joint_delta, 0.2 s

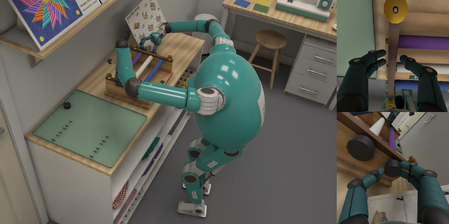R joints 33 80 -26 78 -14 63 122, 520 -356 104, 38 90 -23, 70 -11 71, 31, tips 0 -26 145, 12 22 146, -12 23 146. L joints 107 33 -68 76 -90 95 -33, 540 7 122, 0 0 -100, -15 -99 0, 30, tips 0 24 145, 12 -23 147, -12 -23 147. Torso joints 432. Base. Camera 35 1448 1403, 11 -71 -70, -97 -24 8

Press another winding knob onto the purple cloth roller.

R503498497511497487503485t500517494i500486495m500486495 L500500500500500500500501t500499500i500500500m500500499 B500500500
